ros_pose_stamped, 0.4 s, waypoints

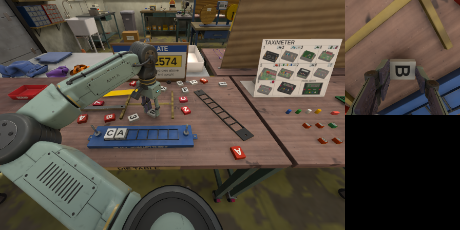R 650 93 42, -1 0 -100, -57 -82 0, 46. Base. Head 0 45. Camera 238 0 422, 71 0 -71, 0 -100 0
pose: {position: {x: 0.6501, y: 0.0932, z: 0.0419}, orientation: {x: 0.955, y: -0.297, z: -0.003, w: 0.001}}
gripper: {position: 0.0455}
base: {forward: 0.0000, left: 0.0000, turn_left: 0.000}
head: {pan: -0.002, tilt: 0.783}

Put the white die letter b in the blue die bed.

pose: {position: {x: 0.6302, y: 0.1033, z: 0.0769}, orientation: {x: 0.998, y: -0.063, z: -0.003, w: 0.001}}
gripper: {position: 0.0347}
base: {forward: 0.0000, left: -0.0002, turn_left: 0.000}
